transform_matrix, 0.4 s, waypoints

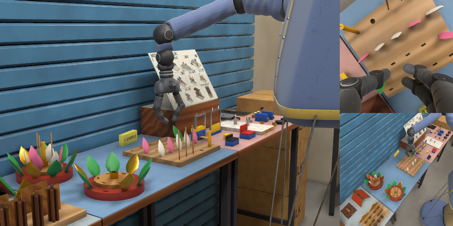R 581 -512 119, -7 3 -100, 89 46 -5, 23, tips 0 -23 176, 15 22 178, -15 22 178. Base. Camera 274 1370 503, 16 -97 -19, -99 -16 -1
matrix: -0.457 0.886 -0.072 0.581 0.887 0.460 0.026 -0.512 0.056 -0.052 -0.997 0.119; gripper: 0.023; thumb: 0.000 -0.023 0.176; index: 0.015 0.022 0.178; middle: -0.015 0.022 0.178
base: 0.000 0.000 0.000

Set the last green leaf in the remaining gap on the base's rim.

matrix: 0.220 0.969 -0.109 0.586 0.975 -0.216 0.045 -0.580 0.020 -0.116 -0.993 0.102
